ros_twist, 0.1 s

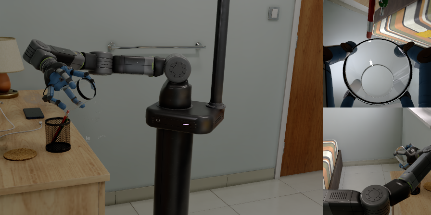R 627 -112 194, 32 84 -43, -69 52 50, 92, tips 0 -54 147, 47 2 146, 3 54 147, -52 -2 147. Camera 1701 585 488, -90 -35 -25, -37 93 4

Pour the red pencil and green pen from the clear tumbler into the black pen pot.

twist: {linear: {x: -0.007, y: 0.001, z: 0.003}, angular: {x: 0.07, y: -0.03, z: 0.04}}
gripper: {position: 0.077}
thumb: {thumb_x: 0.000, thumb_y: 0.000, thumb_z: 0.000}
index: {index_x: 0.000, index_y: 0.000, index_z: 0.000}
middle: {middle_x: 0.000, middle_y: 0.000, middle_z: 0.000}
ring: {ring_x: 0.000, ring_y: 0.000, ring_z: 0.000}
